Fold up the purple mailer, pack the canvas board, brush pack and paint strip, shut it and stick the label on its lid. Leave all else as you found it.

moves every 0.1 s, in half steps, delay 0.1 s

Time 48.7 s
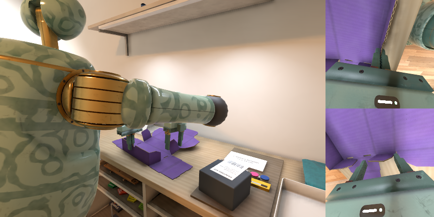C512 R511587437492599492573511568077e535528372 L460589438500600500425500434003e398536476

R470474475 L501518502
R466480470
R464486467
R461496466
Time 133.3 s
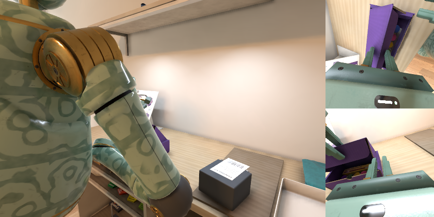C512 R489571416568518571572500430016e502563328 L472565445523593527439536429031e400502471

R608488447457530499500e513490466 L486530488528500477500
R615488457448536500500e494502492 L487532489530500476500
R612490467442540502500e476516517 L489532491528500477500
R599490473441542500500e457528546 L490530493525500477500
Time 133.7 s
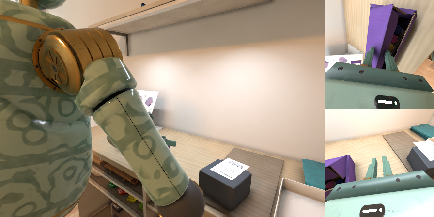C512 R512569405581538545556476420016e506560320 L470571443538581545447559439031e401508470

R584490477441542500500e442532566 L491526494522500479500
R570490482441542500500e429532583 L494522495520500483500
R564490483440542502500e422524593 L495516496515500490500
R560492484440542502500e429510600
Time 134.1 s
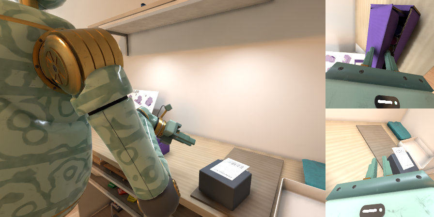C512 R529567401588548501532442425016e495566332 L469575442549566557457575450031e402516467

R558488485441542503500e446494600
R557488486442540502500e467482598
R555486488442540502500e482470594
R553484489440540502500e496460591
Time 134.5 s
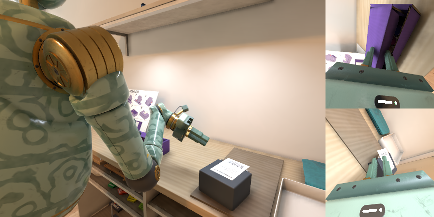C512 R543564397578538451513413453016e483564357 L468576441549565558457576451031e402518466

R555480490440540502500e509448592
R555480490442540502500e521436591
R541484495455530503500e522442572
R517492500477514502500
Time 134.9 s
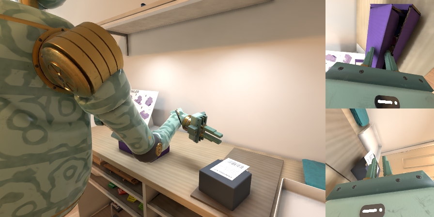C512 R553561395562515423506401486016e485555371 L468576441549565558457576451031e402518466

hold
R500498500
hold
R500514497500498500512 L499502498487500509515
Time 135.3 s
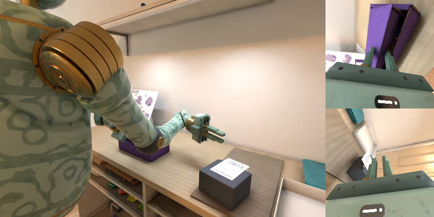C512 R554560395559511420506401491016e487551376 L468576441549565558457576451031e402518466

R500540493 L499504498465498527500
R499560488500496500500 L498502497450498541500
R499566488500494500500 L497502495445500547500
R506556484499496498500 L497502495445500544500
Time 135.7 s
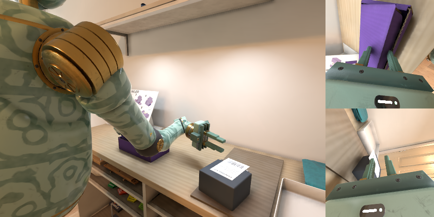C512 R554569394561510421506401492028e487552374 L468577441532586539444550434047e401512469

R517534473499498498500 L499504498449500539500
R527516466496498498500 L500508497456500534500
R529506465 L499512496462500530500
R520502473498500497500 L498514497469500525500
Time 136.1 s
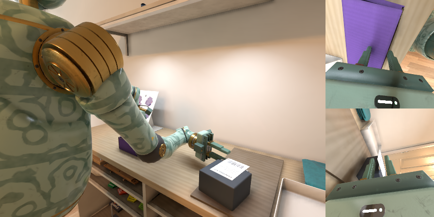C512 R558576388563508422505400494028e488555370 L468578441505600507436508424046e401508470

L498516497475500520500
L499516498485500513500
L497512500495500506500
L497508500
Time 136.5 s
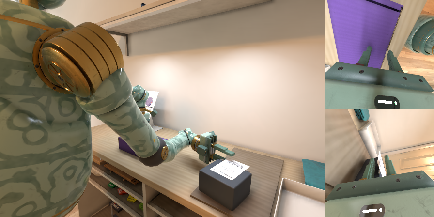C512 R559576386563507422504400495028e490556367 L468580440493599491436488424046e404510468

hold
hold
hold
hold
R500498500500500500472 L500478507499500496460
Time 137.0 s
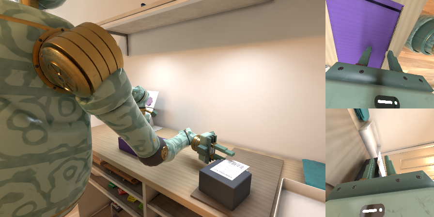C512 R559576386562507422504400495028e490556367 L468581440493599491436488424046e404510467

L501454519499500488460
R499498498 L502452538500500486466
R500496500 L503468552500500486500
R506486505 L505480563500500486500
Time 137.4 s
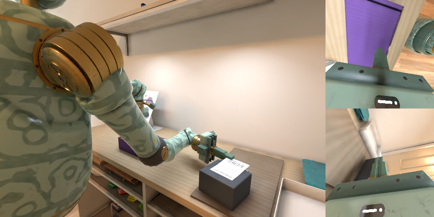C512 R560576386563507422504400495000e490556367 L469572447502599490435494424000e398507471

R513468511 L507484564500498486500
R516446516500496500500 L505486565500498486500
R512432516500490500500 L503488559499500488500
R498444511500472500500 L502492538500500493500
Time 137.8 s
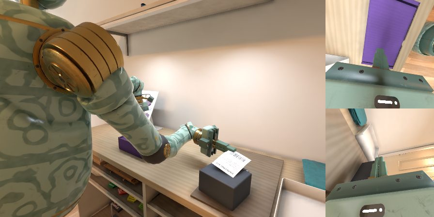C512 R562568388564507423504400495000e492555368 L470570459511599489435499424000e393508473

R484468504500454500500
R471488501499444498500
R464496501499442498500 L499498498
R461500504497444500500
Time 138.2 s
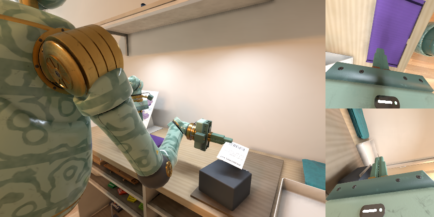C512 R559562390585507448506400496000e492563352 L470569463513599489435500424000e391508473

R461500504499446498500
R460502502500444500500
R458502503500444500500
R458500503499444498500
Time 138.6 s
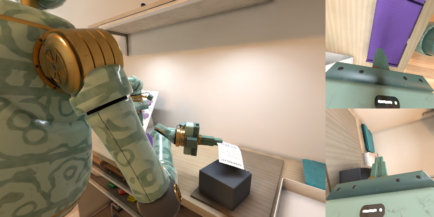C512 R550562391599507487507400499000e496566329 L470569463513599489435500424000e391508473

R455500503499444498500e556458406
R455500503500444500500
R455500503500446500500
R454500504500444500500
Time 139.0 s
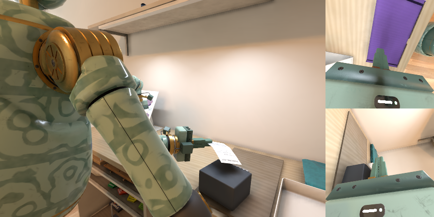C512 R540562391596507527507400502000e506558309 L470569463513599489436500424000e391508473

R451500508502444499500
R449500512502444499500
R444500515500444500500
R438500523500444500500
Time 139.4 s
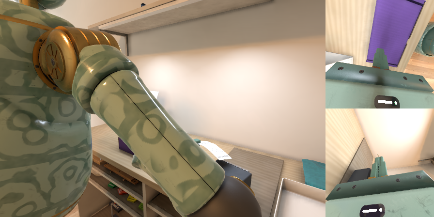C512 R530562393577507563505400504000e517544296 L470569463513599489436500424000e391508473

R431500530500444500500e536448492
R426502538502444499500e530460503
R425504544502444499500
R424504545500442500500
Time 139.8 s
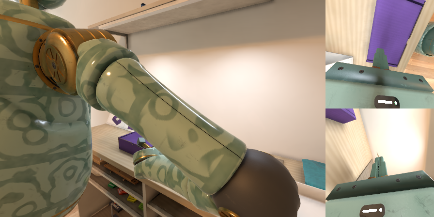C512 R513563401542507590503400506000e525532294 L470569463513599489435500424000e391508473

R423504543500442500500
R424506545502442499500
R426506548502442499500
R432508549499442498500
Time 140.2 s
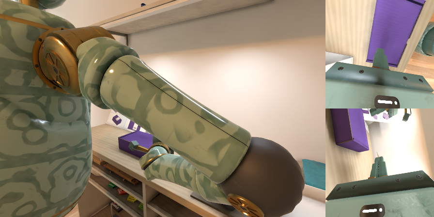C512 R498564409507506600501400506000e527531297 L470569463513599489435500424000e391508473

R438508551499442498500e520502552
R448510554500442500500e527498572
R453514558500444500500e536484598
R457516560499446498500
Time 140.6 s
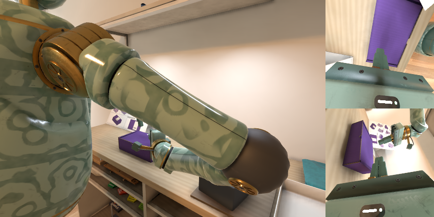C512 R485566420466506594499400506000e531531307 L470569463513599489436500424000e391508473

R458512562499444498500
R459512559499444498500
R461512552498446497500
R475508530498466497500
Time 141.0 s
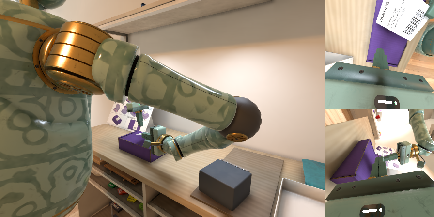C512 R475570434429506570496400504000e536521343 L470569463513599489436500424000e391508473

hold
R499500498498498501500
R502498499
hold
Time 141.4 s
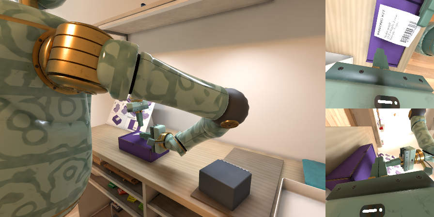C512 R474570435425507566495400505000e536520347 L470569463513599489435500424000e391508473

hold
hold
R499498498
R496498498
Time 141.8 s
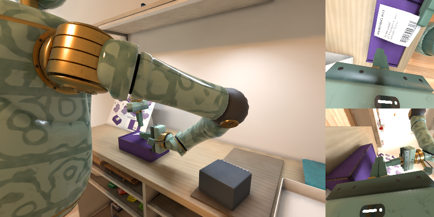C512 R474570435425507566495400505000e536520347 L470569463513599489436500424000e391508473

hold
R499498498
hold
hold
R500514503499498498500 L526506484
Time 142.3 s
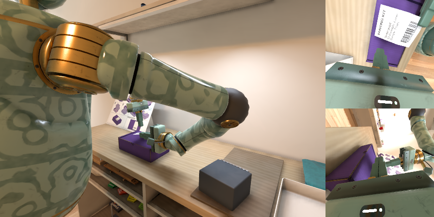C512 R474570435425507566495400505000e536520347 L470569463513599489436500424000e391508473

R501528504498494497500 L549516469500502500500
R498532501498496497500 L559528458
R498528497498498497500 L553536457
R495516496498500497500 L534538468
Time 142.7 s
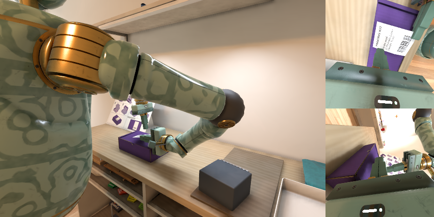C512 R474574436423509564493400506000e535521349 L478573458512599489435499424000e399510470

L514536485
L502528496
L499522498
L500512500
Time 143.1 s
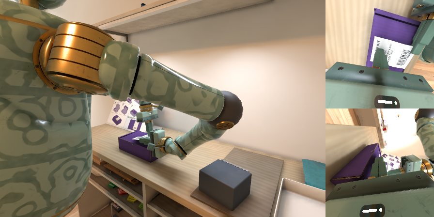C512 R473576435423511564492401507000e534522350 L483580453512599489435500424000e404515466

hold
hold
R499498498500498500512
hold
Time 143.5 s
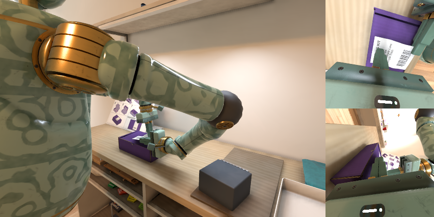C512 R473576435424511564492401507000e534522350 L483580453513599489435500424000e405515466

hold
hold
R494500492501502502500
R486498478501506502500
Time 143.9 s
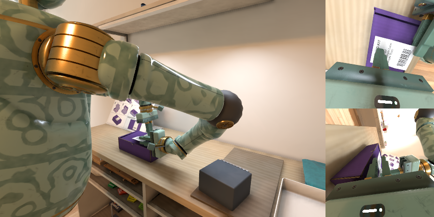C512 R473576435423511563492401507012e534522350 L483581453513599489435500424000e405515466

R478494459500508500500 L499502498
R476488446 L498488497
R489482444 L487482485
R512472452499498498500 L471486467
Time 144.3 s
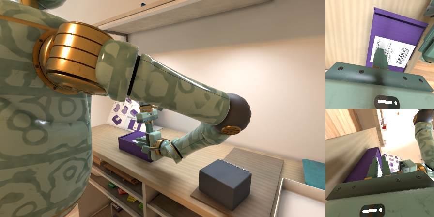C512 R470575428426511567492401507012e536523342 L483580453513599489435500424000e404515466

R529468462498498497500 L467504464
R534466466498500497500 L479520478
R527474476496500498500 L493522490
R513486488
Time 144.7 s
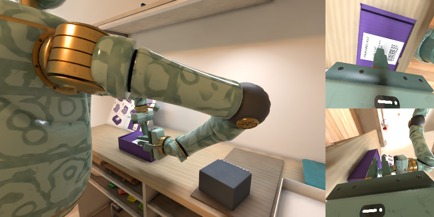C512 R474569419426513566490401509012e540515333 L478580447513599489435500424000e400515468

R503498498500498500500 L497500495
L495488493
L486482483
L471486467
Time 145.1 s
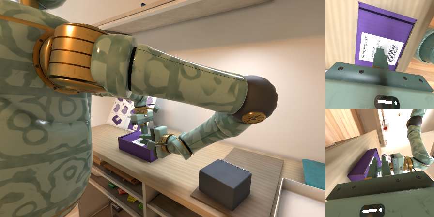C512 R476568417426514566490401509012e541513331 L477580447513599489435500424000e400515468

L470502465
L481518477
L493522490
L498512497
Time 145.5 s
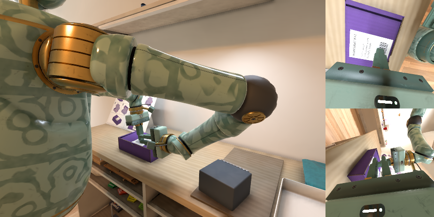C512 R476568417426514566490401509012e541513331 L472580441513599489435500424000e397515470

L499496498
L498478497500500500500
L499470498
L499480498
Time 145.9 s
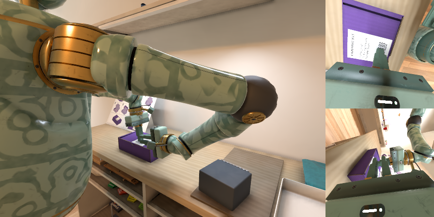C512 R476568417426514566490401509012e541513332 L472580440513599489435500424000e397515470

R499498498
hold
hold
R515488494499502498540 L470476514500500497540
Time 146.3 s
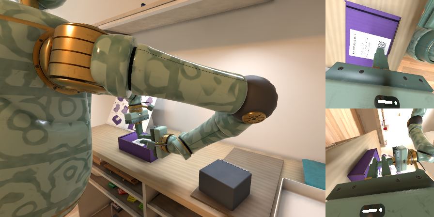C512 R476568417426514566490401509012e541513331 L472577440513599489435500424000e397513470

R532478487498502497540 L441452528502500496540
R540472484498502497540 L427440535501500494540
R538472485498502497525 L426442534502500496530
R540474484498502497500 L427444535502500496500
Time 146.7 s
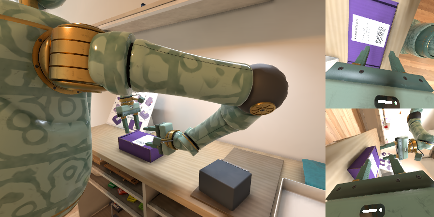C512 R483563415427516567488401511067e542507327 L460568446516598490435503424069e385509475

R540474484496502498500e503470466 L427442535502500496500
R538472485495502496500 L427442535502500496500
R537474486498502497500 L430446533502500496500
R522484489 L455466520
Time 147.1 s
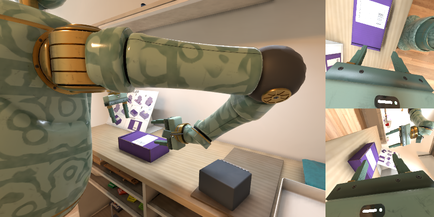C512 R491557411429520567485402514070e543501321 L445556453520598492435507424071e367501478

hold
L498498501
hold
hold
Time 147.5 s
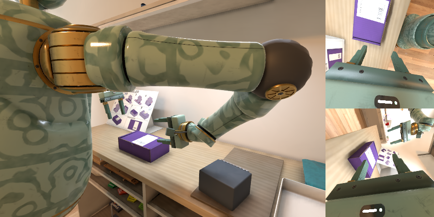C512 R493556411429520568486402514070e542499318 L442553455520598492435507424071e360499478

hold
hold
hold
R500498500
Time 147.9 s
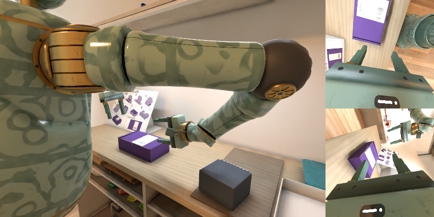C512 R493556411429520568486402514070e542499319 L442553455520598492435507424071e360499478

hold
hold
hold
hold
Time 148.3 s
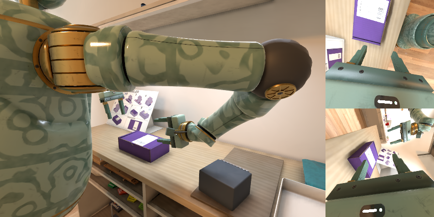C512 R493556411429520568486402514070e542499319 L442553455520598492435507424071e360499478

done
